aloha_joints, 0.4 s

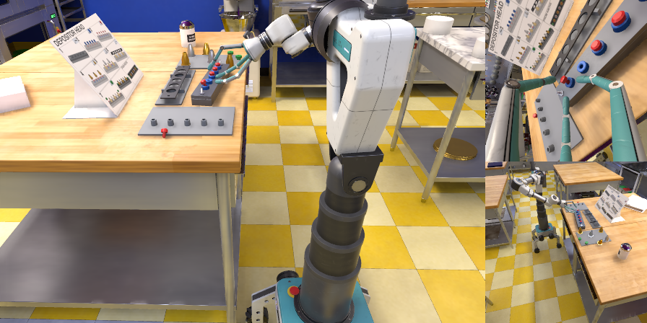R joints 75 136 -114 130 11 4 -117, 337 -575 990, 84 1 -54, -54 2 -84, 50, tips 0 -31 200, 27 16 200, -27 16 199. Torso joints 362. Base. Camera 280 666 1438, -2 -83 -56, -100 4 -2
[1.316, 2.381, -1.994, 2.270, 0.185, 0.076, -2.040, 0.28, 0.000, -0.031, 0.200, 0.027, 0.016, 0.200, -0.027, 0.016, 0.199, 0.362, 0.000, 0.000, 0.000]

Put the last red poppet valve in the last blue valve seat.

[0.642, 2.347, -1.478, 2.286, 0.303, 0.059, -1.761, 0.28, 0.000, -0.031, 0.200, 0.027, 0.016, 0.199, -0.027, 0.016, 0.199, 0.361, 0.000, 0.000, 0.000]
